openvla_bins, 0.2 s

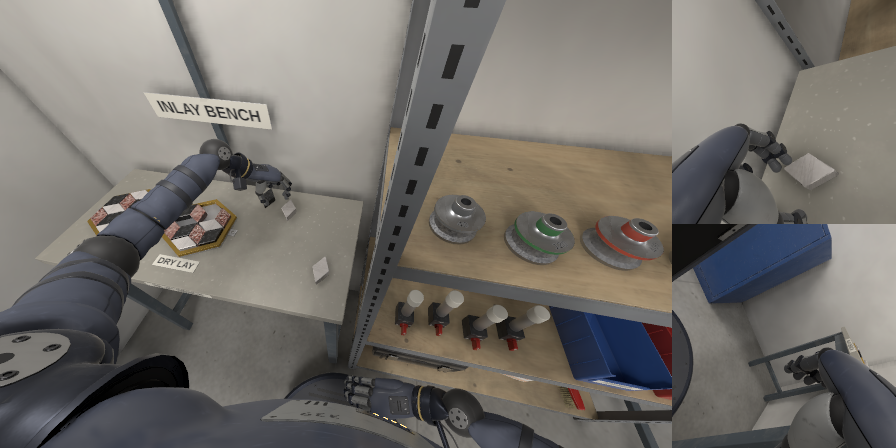R 87 416 606, -27 23 94, -96 3 -28, 96, tips 15 -12 123, 21 106 124, 4 106 125, -13 107 122, -28 104 102. L -190 -81 766, 1 61 79, -86 41 -30, 49, tips 15 -15 124, 24 -79 125, 6 -79 125, -10 -40 66, -21 -39 60. Base. Camera 1441, 0 -62 -79

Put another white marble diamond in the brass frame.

128 128 128 128 128 128 255 128 128 128 128 128 128 128 128 128 128 128 128 128 128 128 146 129 132 128 132 134 129 128 128 128 128 128 128 128 128 128 128 128 128 128 128 128 128 128 128
